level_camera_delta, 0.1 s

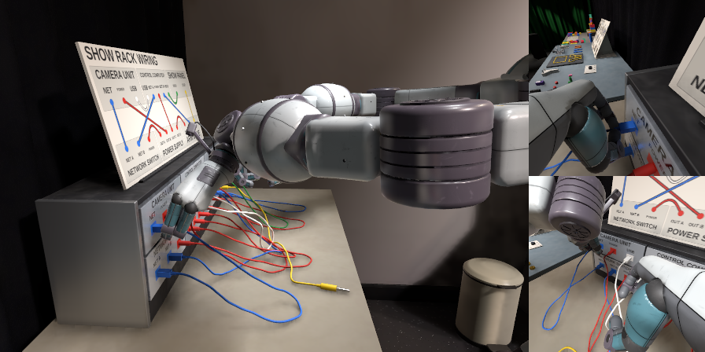R -11 271 884, 12 88 -46, -96 -1 -27, 21, tips 24 29 134, 25 87 135, 9 54 93. L -190 303 668, -48 87 4, 8 0 100, 0, tips 24 -48 132, 28 -66 134, 9 -56 78. Base. Camera 1275, 0 26 97, 100 1 0

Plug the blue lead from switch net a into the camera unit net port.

R499500500500500500499t500500500m500500500 L493495502500502499501t504477486i505524484m500500500 B500500500
